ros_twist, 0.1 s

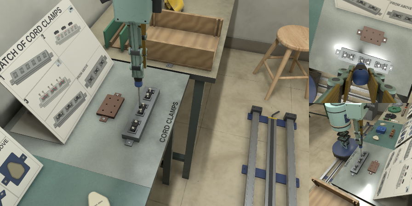R 622 -569 226, 0 -1 -100, 16 -99 1, 32. Camera 394 28 726, 21 -67 -71, -96 -29 0

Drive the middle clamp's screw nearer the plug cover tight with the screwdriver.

twist: {linear: {x: 0.003, y: -0.022, z: -0.004}, angular: {x: 0.03, y: 0.00, z: 1.51}}
gripper: {position: 0.000}
